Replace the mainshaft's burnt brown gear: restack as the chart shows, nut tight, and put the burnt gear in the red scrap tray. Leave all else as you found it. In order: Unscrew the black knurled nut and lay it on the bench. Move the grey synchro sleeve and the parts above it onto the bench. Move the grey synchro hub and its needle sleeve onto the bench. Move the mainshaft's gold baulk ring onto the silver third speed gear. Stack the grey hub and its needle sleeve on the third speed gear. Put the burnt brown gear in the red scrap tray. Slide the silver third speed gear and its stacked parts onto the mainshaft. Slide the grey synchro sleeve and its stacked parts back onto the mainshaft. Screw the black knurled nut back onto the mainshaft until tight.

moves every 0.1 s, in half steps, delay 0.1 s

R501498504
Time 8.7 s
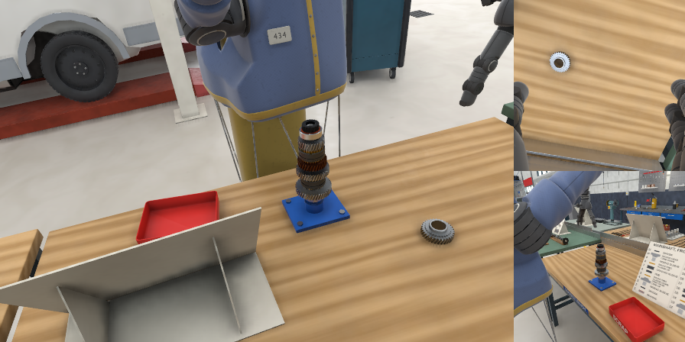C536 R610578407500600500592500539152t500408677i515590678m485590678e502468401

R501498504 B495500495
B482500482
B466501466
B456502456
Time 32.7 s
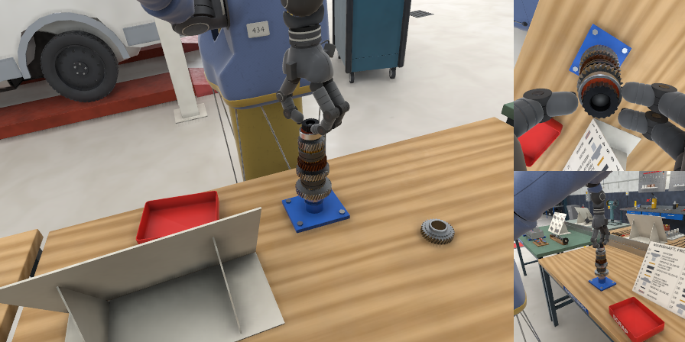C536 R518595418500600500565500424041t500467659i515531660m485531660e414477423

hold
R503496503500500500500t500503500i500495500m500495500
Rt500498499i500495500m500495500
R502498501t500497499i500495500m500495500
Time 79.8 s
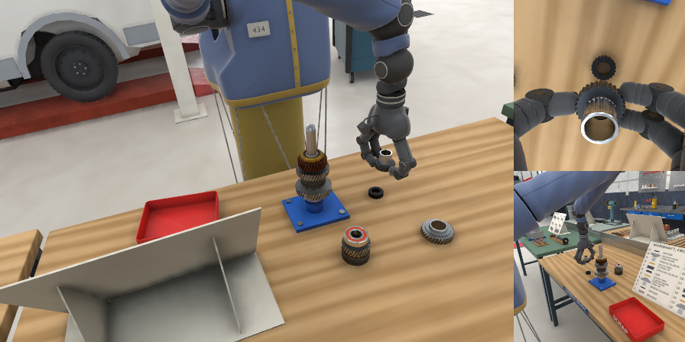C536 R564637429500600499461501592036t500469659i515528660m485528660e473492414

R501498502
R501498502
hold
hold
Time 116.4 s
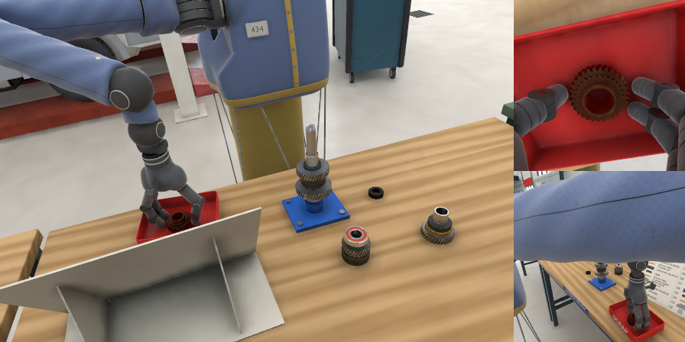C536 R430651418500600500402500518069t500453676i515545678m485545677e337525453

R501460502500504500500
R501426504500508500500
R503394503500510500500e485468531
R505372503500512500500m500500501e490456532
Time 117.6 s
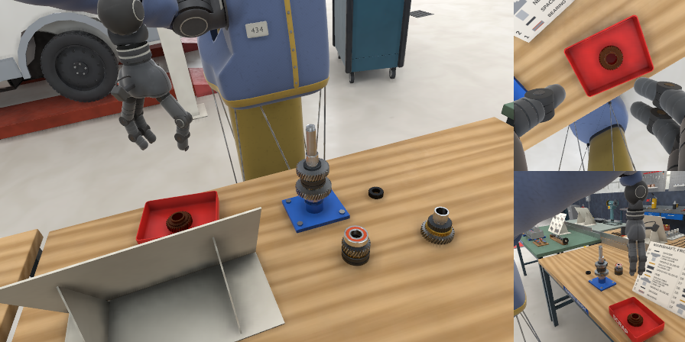C536 R440589416500600499409500542075t500450676i515548678m485548678e341496462

R621444479500516500500e593432443
R632474476500516500500e606446429
R636492475502514499500e609460426
R639496477501514498500e610468430
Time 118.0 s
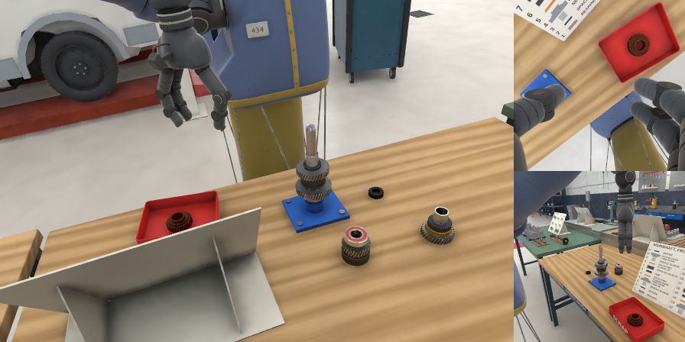C536 R465579411499600500415499553075t500450676i515548678m485548678e362479451

R639498477499514498500e611476434
R639498477497512497500e614484439
R636500475499512496500e614490444
R638498475499514496500e617494449
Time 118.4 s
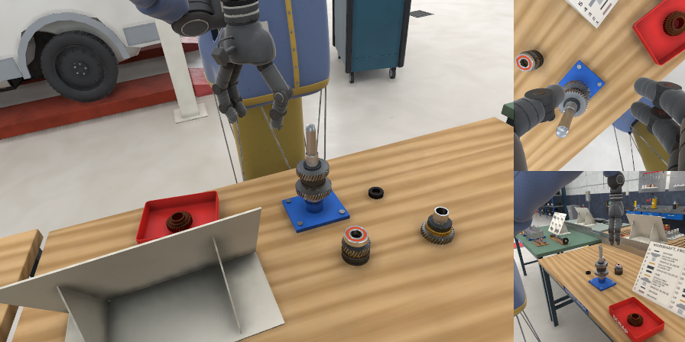C536 R494579406499600500421499561075t500450676i515548678m485548678e389471437

R638498475499514498500e620498452
R639500477499514498500e621502458
R639498477498514499500
R639498477498514499500
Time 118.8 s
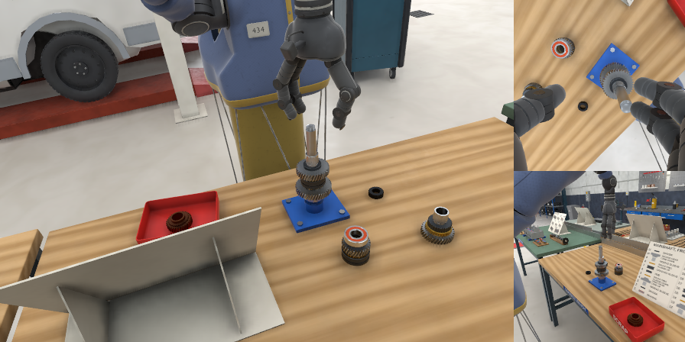C536 R523579401499600501428499569075t500450676i515548678m485548678e417469427

R638498475497514497500
R636502475497514497500e625514482
R636504475498514499500e629516489
R635520478499514498500e633514496
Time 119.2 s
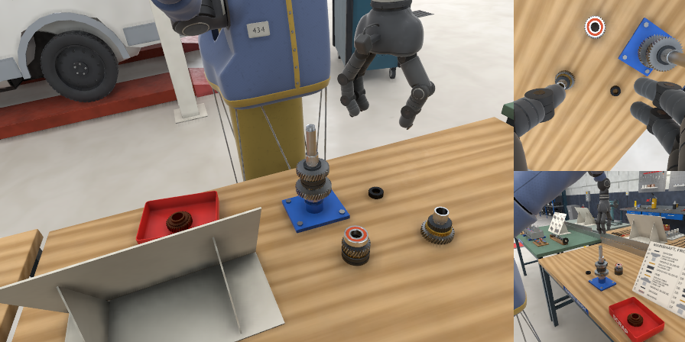C536 R556579395499600500437499577075t500450676i515548678m485548678e453471423

R623548479499516498500e626520500
R602576480498518499500e607544489
R578604484497518497500e577574472
R555622488497518497500
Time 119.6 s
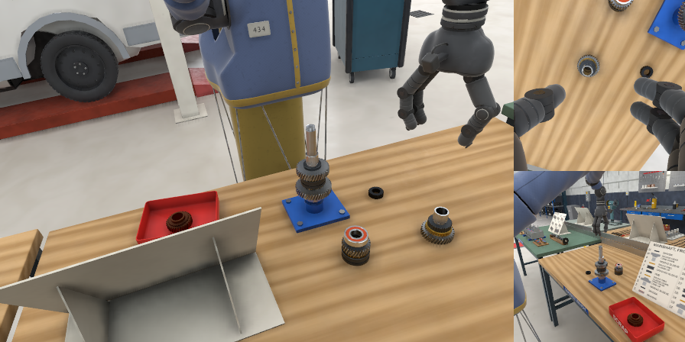C536 R578594391499600501447498585075t500450676i515548678m485548678e477479421

R533634493497516497500
R520634497498516499500
R510628499498514499500
R504608501498512499500
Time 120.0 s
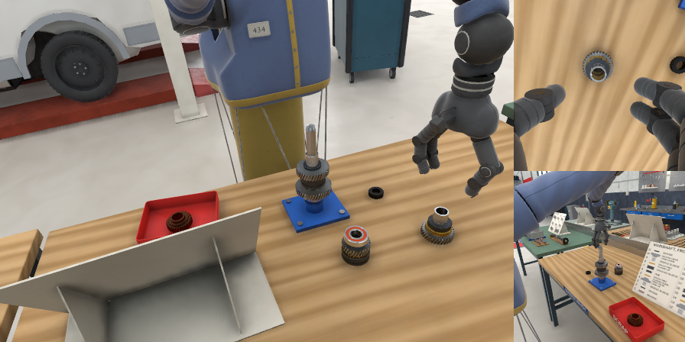C536 R583622389499600501457499590075t500450676i515548678m485548678e484498414

R501576502498508499500
R501544502e498546484
R501518504e496526491
hold
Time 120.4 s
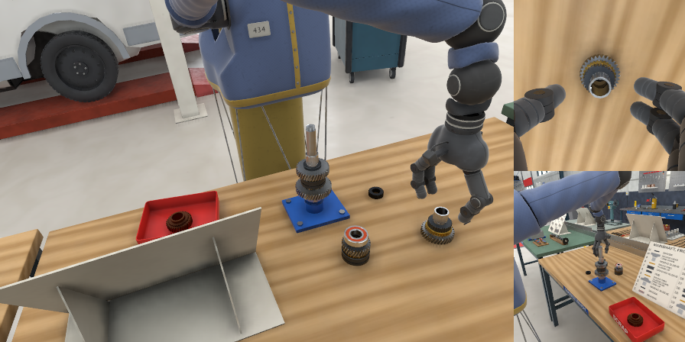C536 R583634389500600500460500592075t500450676i515548678m485548678e484506411

hold
hold
R502510499
R502524499500502500500
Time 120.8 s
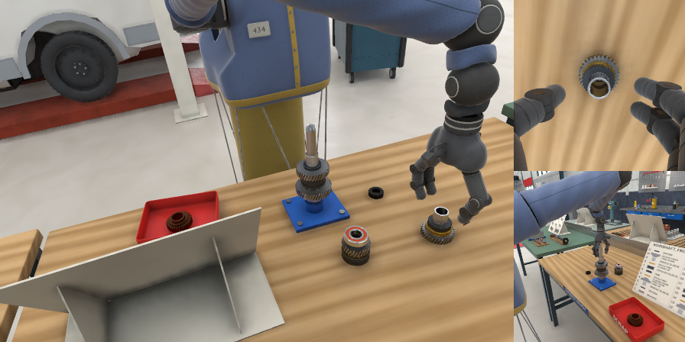C536 R583635389500600500460500592075t500450676i515548678m485548678e484507411

R501546502
R501562502
R501566502
R502556499
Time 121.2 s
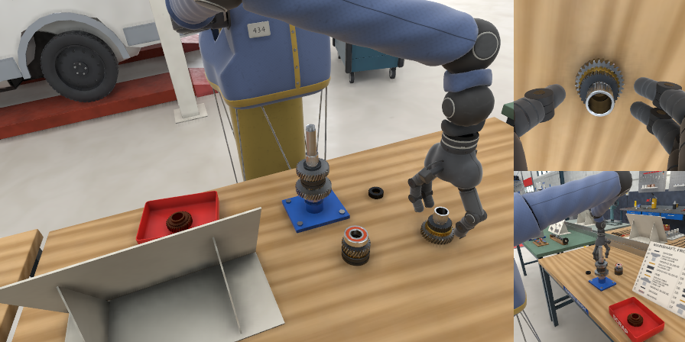C536 R583645389500600500461500592075t500450676i515548678m485548678e485513409

R501538502
R501522502
R501508502
hold
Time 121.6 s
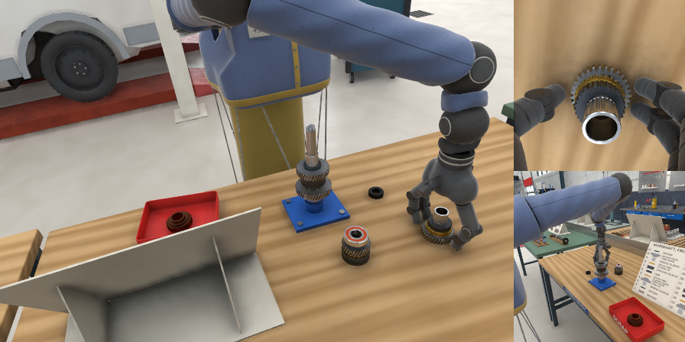C536 R583653389500600501461499592075t500450676i515548678m485548678e486520408

hold
R501500502498498501500t500504500i500496500m500496500
R501498502t500505500i500495500m500495500
Rt500505500
